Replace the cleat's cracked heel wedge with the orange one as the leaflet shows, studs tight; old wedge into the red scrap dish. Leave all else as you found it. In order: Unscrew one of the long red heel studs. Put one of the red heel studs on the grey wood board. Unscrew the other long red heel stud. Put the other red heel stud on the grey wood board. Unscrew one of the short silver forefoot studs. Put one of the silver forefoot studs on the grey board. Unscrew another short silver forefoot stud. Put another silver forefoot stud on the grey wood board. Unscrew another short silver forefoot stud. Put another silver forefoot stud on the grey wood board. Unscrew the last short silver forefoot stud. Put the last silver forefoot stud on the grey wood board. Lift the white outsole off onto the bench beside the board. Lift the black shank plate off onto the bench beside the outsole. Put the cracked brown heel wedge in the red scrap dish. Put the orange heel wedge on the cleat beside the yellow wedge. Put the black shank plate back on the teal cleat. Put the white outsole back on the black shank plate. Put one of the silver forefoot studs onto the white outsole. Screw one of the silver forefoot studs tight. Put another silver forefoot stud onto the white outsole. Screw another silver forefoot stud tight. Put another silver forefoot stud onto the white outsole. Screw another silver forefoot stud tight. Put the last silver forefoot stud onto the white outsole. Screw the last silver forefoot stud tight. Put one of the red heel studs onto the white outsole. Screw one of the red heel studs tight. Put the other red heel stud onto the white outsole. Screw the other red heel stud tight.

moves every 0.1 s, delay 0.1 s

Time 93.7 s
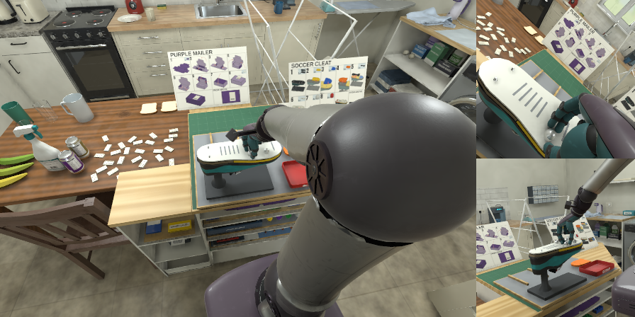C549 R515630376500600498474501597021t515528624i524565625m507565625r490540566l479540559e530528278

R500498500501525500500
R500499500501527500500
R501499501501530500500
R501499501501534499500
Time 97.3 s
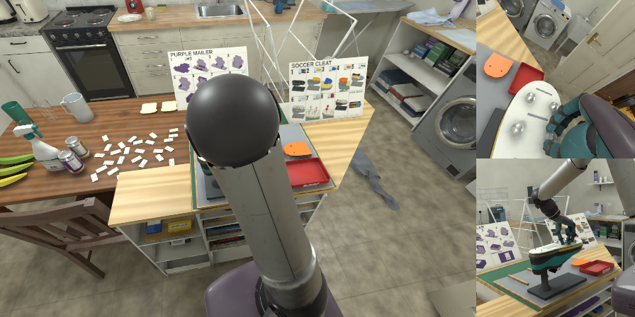C549 R515630376499600500600501497011t517532624i523556625m506559625r490540562l479540556e505536298

R501499498501429500500r500500497l500500498
R501499498501429500500l500500498
R501499498501431500500r500501497l500501498
R502499498501442500500
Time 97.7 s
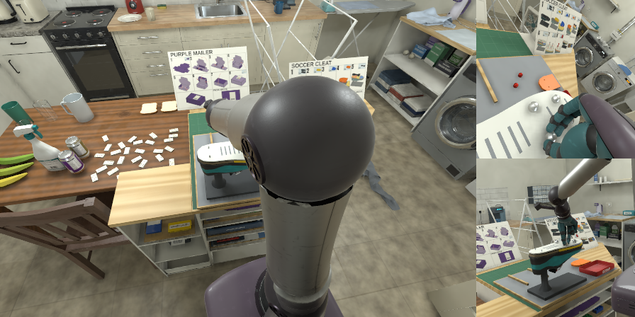C549 R515630376499600499572501570010t517532624i523556625m506558625r490540559l479541553e520529285

R502499498501455500500
R502499498501465500500t497510497r499501499l500500499
R502500498501470500500
R503500498501472500500
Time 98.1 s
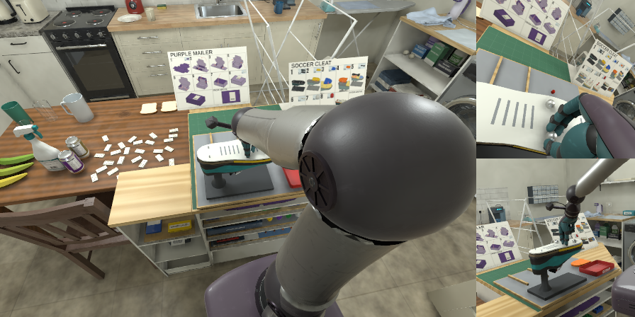C549 R514630376500600499522501598010t516533624i524557625m506559625r490541557l478542552e529528278

R503500499501473501500m499493498r500502499
R504499499501474501500
R504500499501475501500
R503500499501476500500
